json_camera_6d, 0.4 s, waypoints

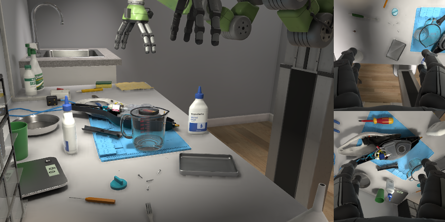R -119 -235 1044, -7 96 29, 81 22 -54, 126, tips 18 -74 147, 18 74 147, -18 74 147, -18 -74 147. L 58 -168 642, -9 96 26, -33 -28 90, 126, tips 18 74 147, 18 -74 147, -18 -74 147, -18 74 147. Camera 403, 2 -95 -30
{"right": {"position": [-0.119, -0.235, 1.044], "rotation": [0.578, -0.197, 0.792, 0.813, 0.217, -0.540], "gripper": 0.126, "thumb": [0.018, -0.074, 0.147], "index": [0.018, 0.074, 0.147], "middle": [-0.018, 0.074, 0.147], "ring": [-0.018, -0.074, 0.147]}, "left": {"position": [0.058, -0.168, 0.642], "rotation": [-0.938, 0.003, -0.345, -0.333, -0.277, 0.901], "gripper": 0.126, "thumb": [0.018, 0.074, 0.147], "index": [0.018, -0.074, 0.147], "middle": [-0.018, -0.074, 0.147], "ring": [-0.018, 0.074, 0.147]}}

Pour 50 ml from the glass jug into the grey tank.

{"right": {"position": [-0.102, -0.195, 1.011], "rotation": [0.060, -0.260, 0.964, 0.992, 0.125, -0.028], "gripper": 0.126, "thumb": [0.018, -0.074, 0.147], "index": [0.018, 0.074, 0.147], "middle": [-0.018, 0.074, 0.147], "ring": [-0.018, -0.074, 0.147]}, "left": {"position": [0.076, -0.158, 0.611], "rotation": [-0.948, -0.120, -0.296, -0.258, -0.260, 0.931], "gripper": 0.126, "thumb": [0.018, 0.074, 0.147], "index": [0.018, -0.074, 0.147], "middle": [-0.018, -0.074, 0.147], "ring": [-0.018, 0.074, 0.147]}}
